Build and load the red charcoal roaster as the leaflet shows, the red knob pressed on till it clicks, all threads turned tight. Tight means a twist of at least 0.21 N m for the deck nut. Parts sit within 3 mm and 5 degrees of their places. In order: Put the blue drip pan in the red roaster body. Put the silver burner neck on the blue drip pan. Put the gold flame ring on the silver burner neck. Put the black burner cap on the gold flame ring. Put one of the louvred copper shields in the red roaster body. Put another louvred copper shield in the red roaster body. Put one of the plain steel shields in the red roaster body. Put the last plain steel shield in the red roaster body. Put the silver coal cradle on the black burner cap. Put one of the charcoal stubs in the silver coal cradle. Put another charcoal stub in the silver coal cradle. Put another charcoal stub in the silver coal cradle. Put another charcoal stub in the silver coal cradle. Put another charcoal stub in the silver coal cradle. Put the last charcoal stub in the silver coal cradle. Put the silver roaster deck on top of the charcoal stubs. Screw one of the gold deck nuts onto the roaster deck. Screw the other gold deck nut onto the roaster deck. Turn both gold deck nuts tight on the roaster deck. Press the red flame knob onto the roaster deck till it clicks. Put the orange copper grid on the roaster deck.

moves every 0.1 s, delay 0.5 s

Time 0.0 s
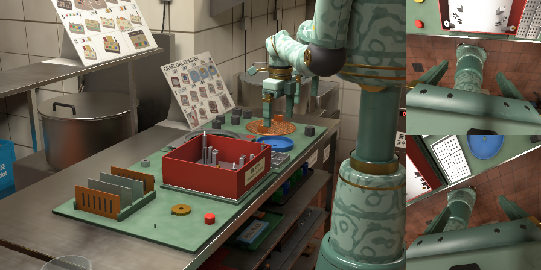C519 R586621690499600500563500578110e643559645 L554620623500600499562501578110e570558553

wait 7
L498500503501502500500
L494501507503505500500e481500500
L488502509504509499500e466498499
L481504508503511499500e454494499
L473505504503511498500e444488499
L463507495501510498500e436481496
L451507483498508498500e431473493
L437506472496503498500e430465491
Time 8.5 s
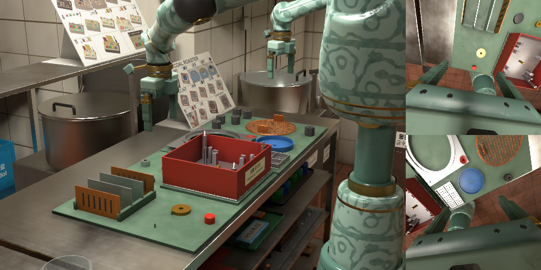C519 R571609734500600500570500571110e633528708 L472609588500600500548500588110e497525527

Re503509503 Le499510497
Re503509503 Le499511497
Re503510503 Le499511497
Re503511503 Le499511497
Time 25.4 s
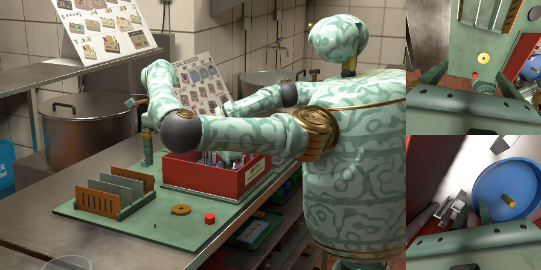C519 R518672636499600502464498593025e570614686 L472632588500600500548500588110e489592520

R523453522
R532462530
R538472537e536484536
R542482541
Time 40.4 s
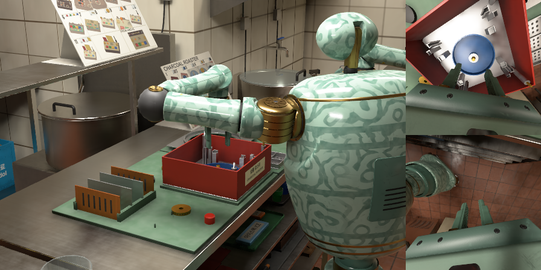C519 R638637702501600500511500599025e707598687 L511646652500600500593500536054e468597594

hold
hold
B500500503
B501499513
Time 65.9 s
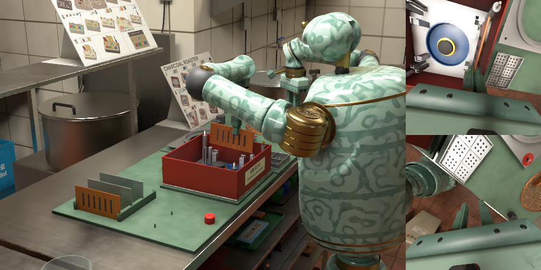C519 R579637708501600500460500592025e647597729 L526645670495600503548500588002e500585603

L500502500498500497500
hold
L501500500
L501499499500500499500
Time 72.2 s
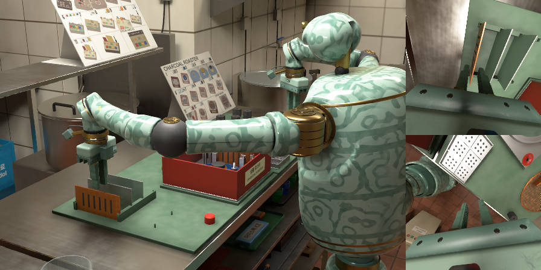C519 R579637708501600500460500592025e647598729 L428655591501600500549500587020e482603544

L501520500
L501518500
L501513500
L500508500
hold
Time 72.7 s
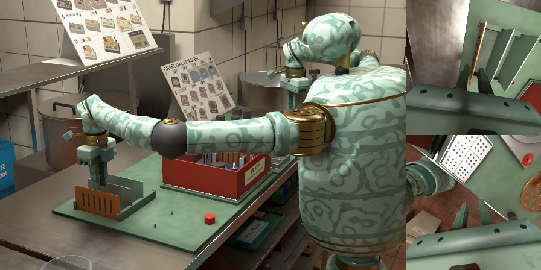C519 R579637708501600500460500592025e647598729 L428657591501600500549500587020e482604544

hold
L501500500500500500480
hold
hold
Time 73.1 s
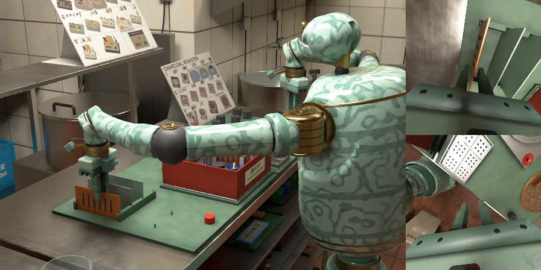C519 R579637708501600500460500592025e647598729 L428664591501600500548500588020e482608544

hold
L501499500
L501493500
L501482500
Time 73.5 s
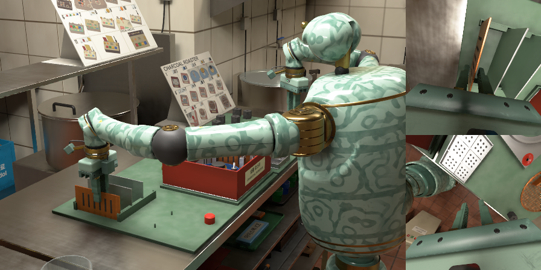C519 R579637708501600500460500592025e647598729 L428665591501600500548500588015e482608544

L503466502
L508452504
L520449510
L535454517
L547467524
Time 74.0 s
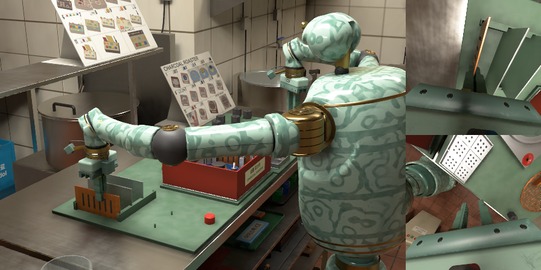C519 R579637708501600500460500592025e647598729 L428665591501600500548500588002e482608544

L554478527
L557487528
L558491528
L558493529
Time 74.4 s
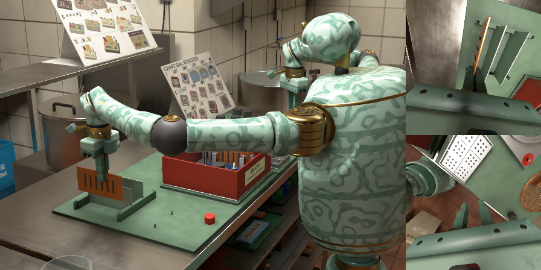C519 R579637708501600500460500592025e647598729 L432649593501600500548500588002e482601542

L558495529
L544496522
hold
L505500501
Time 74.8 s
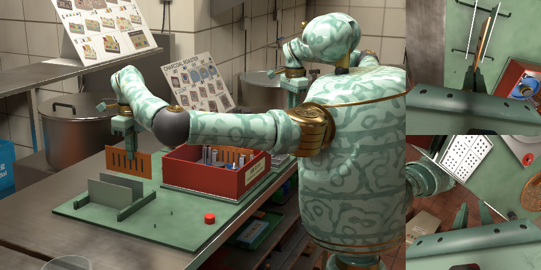C519 R579637708501600500460500592025e647598729 L452639604500600500548500588002e483594540

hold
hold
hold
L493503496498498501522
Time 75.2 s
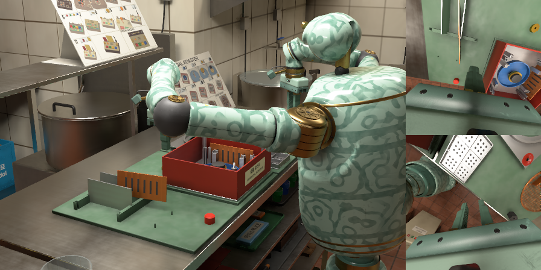C519 R580637708501600500460500592025e647598729 L474636615500600500548500588000e483590544

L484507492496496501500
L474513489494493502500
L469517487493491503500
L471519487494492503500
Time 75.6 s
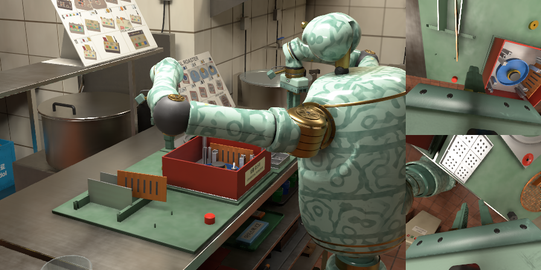C519 R579637708501600500460500592025e647598729 L475636615501600500548499588000e483590544

L478518489496494503500
L487516493497497502500
L494512497
hold
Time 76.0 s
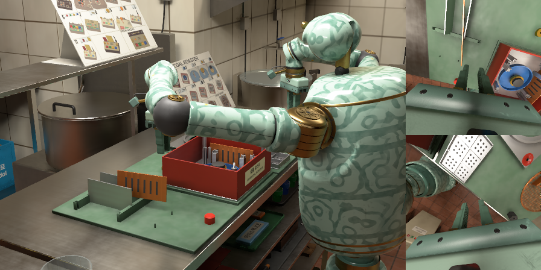C519 R579637708501600500460500592025e647598729 L469639613500600495543504590022e483590545

L500502500
hold
hold
L500506499
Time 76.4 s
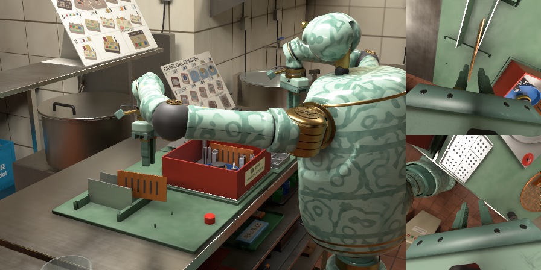C519 R579637708501600500460500592025e647598729 L459647608497599488535512593022e482594546

L500513498
L500517497
L499516498
L500514498
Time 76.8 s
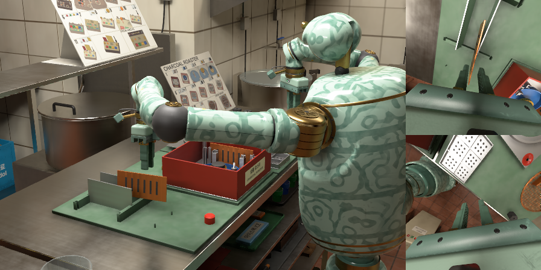C519 R579637708501600500460500592025e647598729 L459649608497599487535513593022e482595546

L500511498
L501506499
hold
hold
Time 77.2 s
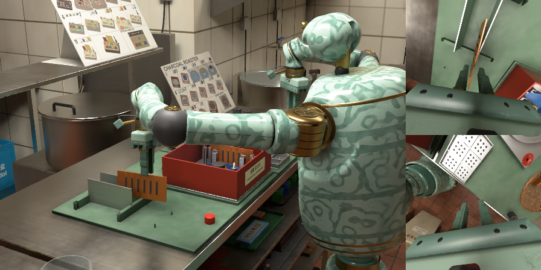C519 R579637708501600500460500592025e647598729 L459654608497599487535513593022e482597546

L500499500500500500478
hold
hold
hold
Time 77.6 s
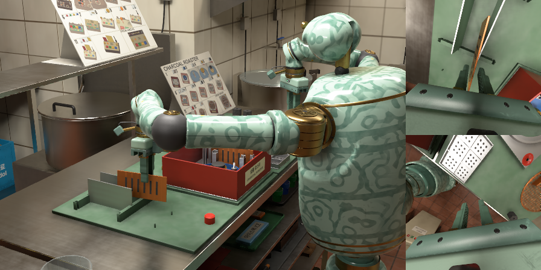C519 R579637708501600500460500592025e647598729 L459658607497599487535513593022e482600545

hold
hold
L501498500
L501490500
L501479500
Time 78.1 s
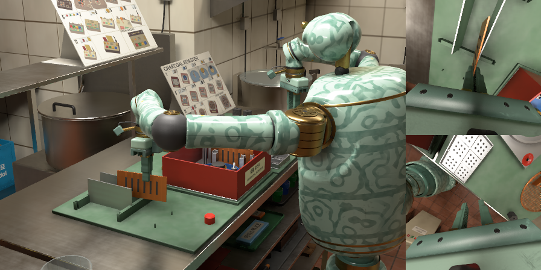C519 R579637708501600500460500592025e647598729 L458658607497599487535513593002e482600545

L501462500
L503451501
L517452509501501500500
L533461517502503499500
L546475523503504499500
L552485525504504499500
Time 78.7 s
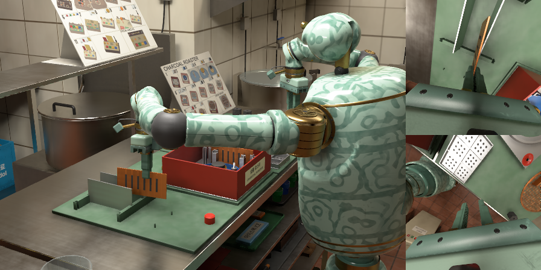C519 R579637708501600500460500592025e647598729 L459654607497599488535513593002e482598545

L556493527505505498500
L555496527505505498500
L553500526504505498500e499499521
L548504523504504499500e499502523
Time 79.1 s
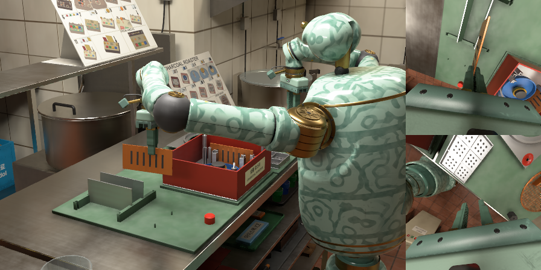C519 R579637708501600500460500592025e647598729 L465637611497599489537511592002e483587547

L538511518503503499500e499505519
L527515513503502499500e499506514
L515516507
L507512502
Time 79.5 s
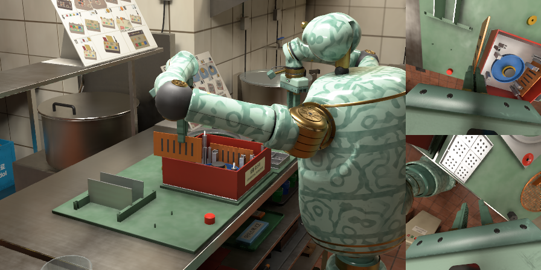C519 R579637708501600500460500592025e647598729 L487633621499600495543505590002e484583552

L502506500
hold
hold
hold
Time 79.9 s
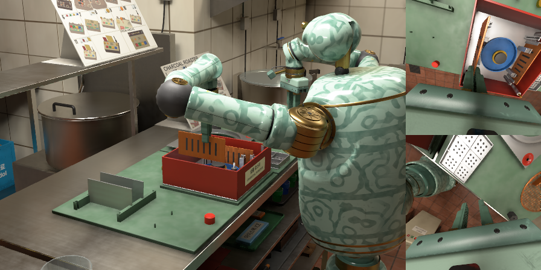C519 R579637708501600500460500592025e647598729 L503637629500600500547500588002e484584560

L500502499501500502500
L500505499502500504500
L500507500502500505500
L500507500502500504500
